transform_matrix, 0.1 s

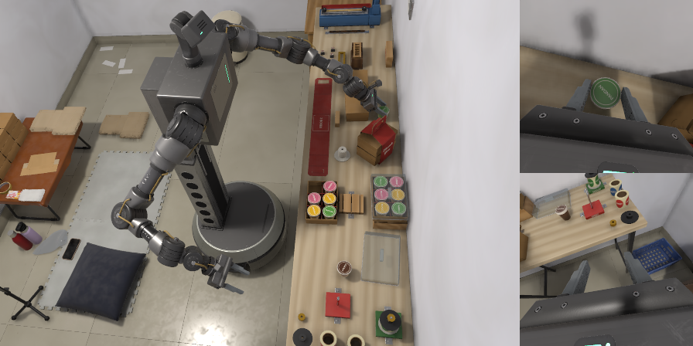R 305 -636 959, 79 -7 -61, -8 -100 0, 63. L 765 330 873, 70 6 -71, 9 -100 0, 54. Camera 673 -1147 2461, -22 54 -81, 97 20 -13
right matrix: 0.609 -0.082 0.789 0.305 -0.049 -0.997 -0.066 -0.636 0.792 0.001 -0.611 0.959; gripper: 0.063
left matrix: 0.707 0.090 0.701 0.765 0.065 -0.996 0.062 0.330 0.704 0.002 -0.710 0.873; gripper: 0.054

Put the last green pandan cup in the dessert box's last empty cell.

right matrix: 0.609 -0.083 0.789 0.305 -0.049 -0.997 -0.066 -0.636 0.792 0.001 -0.611 0.959
left matrix: 0.707 0.090 0.702 0.765 0.066 -0.996 0.062 0.330 0.705 0.002 -0.710 0.873; gripper: 0.050
